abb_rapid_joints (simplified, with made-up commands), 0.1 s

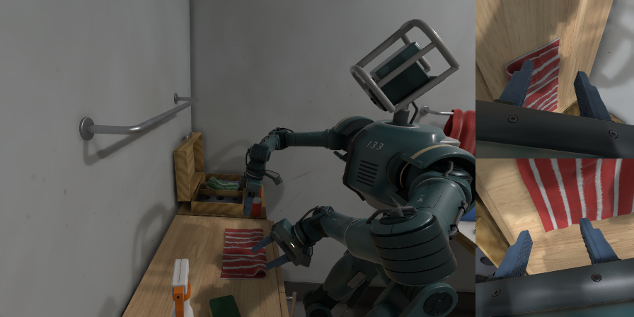R joints 78 37 -83 110 72 -91 74, 450 -121 117, 17 -1 -99, 4 100 0, 61. L joints 94 50 -125 138 15 -63 6, 417 136 98, 69 -22 -68, 65 -21 73, 52. Torso joints 391. Base. Camera 513 781 585, -2 -95 -30, -100 1 3
T_ROB_R: MoveAbsJ [78.1,36.8,-83.0,109.8,71.8,-90.5,74.0], v10, fine, tool0;
T_ROB_R: g_MoveTo 60.7;
T_ROB_L: MoveAbsJ [93.9,50.4,-124.7,137.9,15.4,-63.0,6.3], v10, fine, tool0;
T_ROB_L: g_MoveTo 52.4;
Set_torso [391.2];
Set_base [0.0,0.0,0.0];

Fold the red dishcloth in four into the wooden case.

T_ROB_R: MoveAbsJ [77.3,30.5,-84.3,107.2,69.9,-90.3,77.6], v300, fine, tool0;
T_ROB_L: MoveAbsJ [94.9,52.0,-125.4,137.3,15.6,-59.7,4.1], v80, fine, tool0;
Set_base [-0.2,-0.1,0.0];
